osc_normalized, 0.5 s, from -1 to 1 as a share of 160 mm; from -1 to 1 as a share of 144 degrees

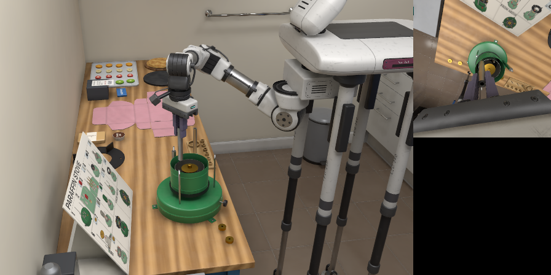R 657 159 1103, 0 0 -100, 60 -80 0, 15. Base. Camera 802 1393 1768, -16 -86 -48, -98 18 1

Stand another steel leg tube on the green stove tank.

[0.036, 0.113, 0.028, 0.002, 0.000, 0.009, 0.99, 0.000, 0.000, 0.000]
